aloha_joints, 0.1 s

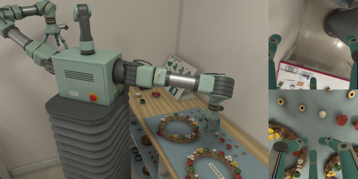R joints 75 92 -110 94 -110 65 -38, 286 -599 904, 0 1 -100, -92 -39 0, 28, tips 0 -22 147, 19 11 147, -19 11 146. L joints 16 123 9 121 -87 115 -97, 264 398 1318, 0 0 -100, 0 -100 0, 142, tips 0 82 147, 71 -41 147, -71 -41 147. Torso joints 489. Base. Camera -695 -488 1657, 83 30 -48, 34 -94 -1
[0.280, 2.147, 0.153, 2.119, -1.519, 2.003, -1.699, 1.00, 0.000, 0.082, 0.147, 0.071, -0.041, 0.147, -0.071, -0.041, 0.147, 1.313, 1.600, -1.914, 1.642, -1.912, 1.140, -0.664, 0.19, 0.000, -0.022, 0.147, 0.019, 0.011, 0.147, -0.019, 0.011, 0.146, 0.489, 0.000, 0.000, 0.000]

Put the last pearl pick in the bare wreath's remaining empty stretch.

[0.281, 2.147, 0.153, 2.119, -1.519, 2.004, -1.699, 1.00, 0.000, 0.082, 0.147, 0.071, -0.041, 0.147, -0.071, -0.041, 0.147, 1.294, 1.513, -1.902, 1.410, -1.789, 1.131, -0.723, 0.19, 0.000, -0.022, 0.147, 0.019, 0.011, 0.147, -0.018, 0.011, 0.146, 0.489, 0.000, 0.000, 0.000]
